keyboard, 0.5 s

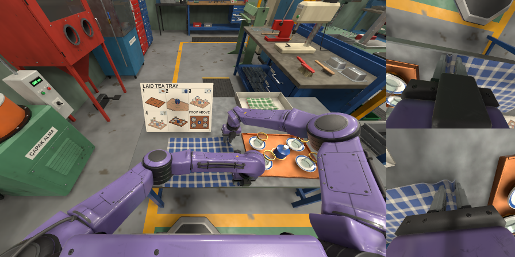R 210 648 454, 0 100 1, 100 0 1, 26. L 218 648 206, 0 100 0, -100 0 -1, 25. Base. Head 0 50. Camera 1462, 0 77 64, 100 0 0

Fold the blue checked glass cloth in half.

R> d1 x3 L> w1 x3
